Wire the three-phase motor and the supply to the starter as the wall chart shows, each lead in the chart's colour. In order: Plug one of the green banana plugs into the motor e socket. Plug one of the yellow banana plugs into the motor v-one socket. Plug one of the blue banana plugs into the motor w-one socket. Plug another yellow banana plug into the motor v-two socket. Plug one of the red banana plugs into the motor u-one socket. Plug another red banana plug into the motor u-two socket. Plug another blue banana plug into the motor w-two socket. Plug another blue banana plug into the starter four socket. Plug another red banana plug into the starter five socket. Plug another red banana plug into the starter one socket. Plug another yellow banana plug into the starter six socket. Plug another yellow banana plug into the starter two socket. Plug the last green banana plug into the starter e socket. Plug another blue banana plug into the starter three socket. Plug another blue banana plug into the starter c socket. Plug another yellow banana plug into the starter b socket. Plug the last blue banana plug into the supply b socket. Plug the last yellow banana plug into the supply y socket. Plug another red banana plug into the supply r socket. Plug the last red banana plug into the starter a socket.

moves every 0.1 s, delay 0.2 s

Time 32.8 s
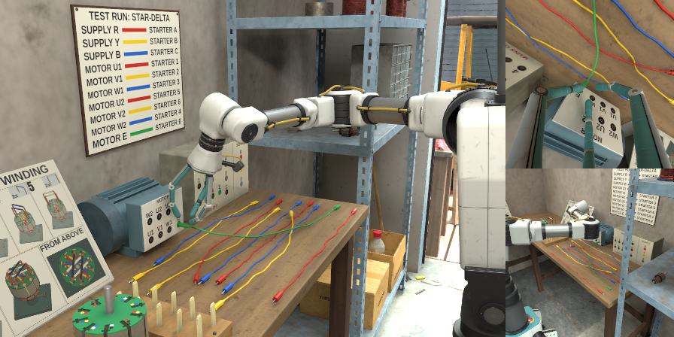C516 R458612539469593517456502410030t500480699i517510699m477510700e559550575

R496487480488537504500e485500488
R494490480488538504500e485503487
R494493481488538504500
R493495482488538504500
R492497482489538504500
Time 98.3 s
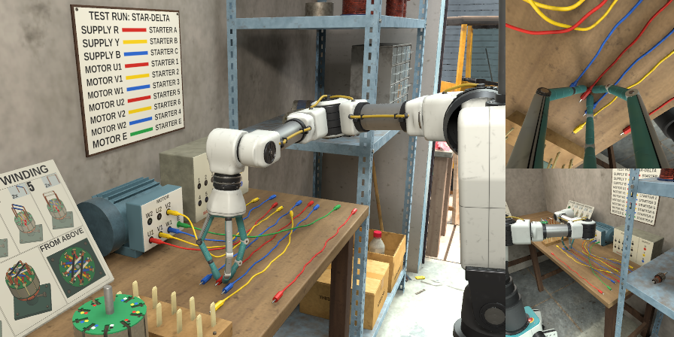C516 R482632495495600492595502469009t500486698i508506697m492506698e550555566

Rt500517494i483487492m511487494
hold
hold
R502499498i485486492m511486494
R501494498
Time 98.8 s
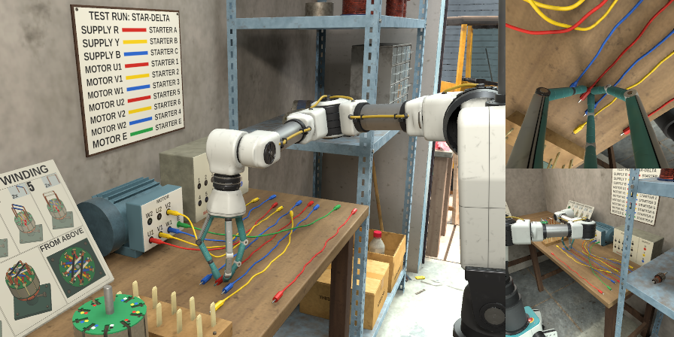C516 R482632495495600492595502469006t500487698i506505697m496505697e550555566

R501485499
R499476500501501500500t500515495i489488494m507488496
R497466503501507500500t500512496i493489496m503490498
R494462507501515500500t500514496
R492463510501523500500m503490497
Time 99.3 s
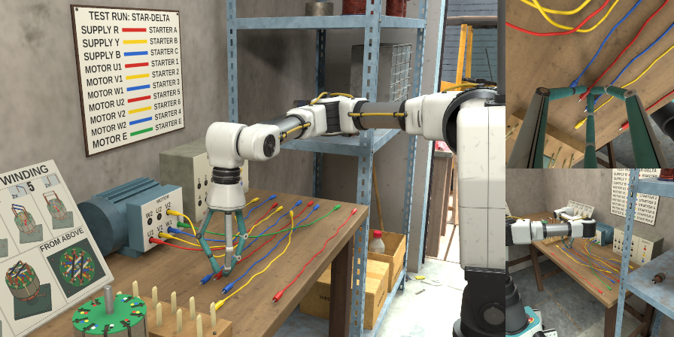C516 R482627495495600492595502468006t500486698i506504697m495505698e550554566

R490466513502529501500
R489471513502532502500
R488475514502534503500t501516495i494489496m502490498e500484500
R488480514502534503500
R487483515502534503500
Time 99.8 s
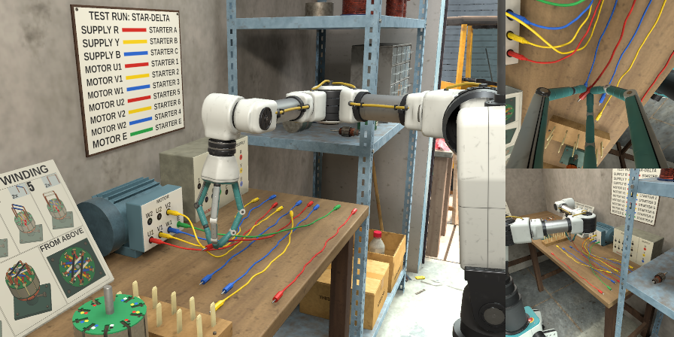C516 R477613500491600496576504436006t500486698i506504697m494504698e550546567

R487486515501534504500
R486487516501534505500t501517494m501490498
R485489517500534506500
R484492517500534506500
R482495517499533506500
